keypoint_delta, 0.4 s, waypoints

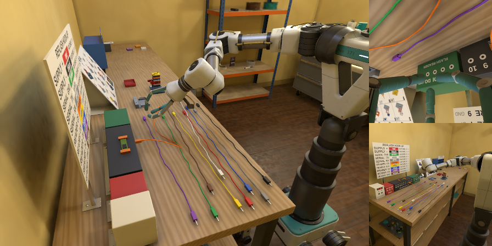R -145 455 826, -70 68 24, -60 -37 -71, 20, tips 0 -16 199, 15 8 199, -14 8 200. Base. Camera 567, 0 53 85, 100 0 0

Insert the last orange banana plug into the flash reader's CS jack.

R474491546575519543544519570t500499500i500500500m500500500 B500500500
